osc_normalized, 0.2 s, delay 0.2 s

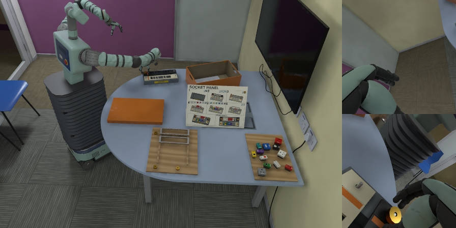R 531 -190 60, 1 2 -100, -83 56 0, 37, tips 12 14 104, 20 65 106, 5 64 105. L 460 101 332, 0 0 -100, -100 0 0, 81, tips 13 10 103, 18 -89 104, 3 -89 105. Base. Camera -565 -1852 1419, 47 56 -68, 77 -63 2

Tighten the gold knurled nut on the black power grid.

[0.001, -0.006, 0.003, -0.010, 0.004, 0.621, 0.07, 0.000, 0.000, 0.000, 0.000, 0.000, 0.000, 0.000, 0.000, 0.000, 0.000, 0.003, 0.000, 0.000, 0.000, 0.000, -1.00, 0.000, 0.000, 0.000, 0.000, 0.000, 0.000, 0.000, 0.000, 0.000, 0.000, 0.000, 0.000]
